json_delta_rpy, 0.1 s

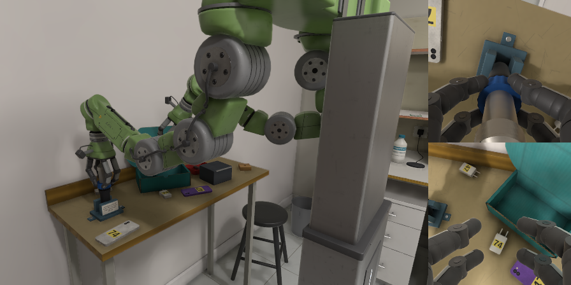R 554 -13 244, 55 15 -82, 26 -97 0, 35, tips 18 -26 147, 18 25 147, -18 26 147, -18 -25 146. L 606 227 120, 0 0 -100, 96 27 0, 17, tips 21 15 145, 18 -19 145, -18 -18 145, -18 18 146. Base. Camera -245 622 492, 64 -73 -25, -75 -66 2

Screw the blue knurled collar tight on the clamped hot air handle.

{"right": {"grip": 0.27}, "left": {"position": {"x": 0.7, "y": 0.9, "z": -0.3}, "rotation": {"roll": -0.1, "pitch": 0.1, "yaw": -11.5}, "grip": 0.02}}
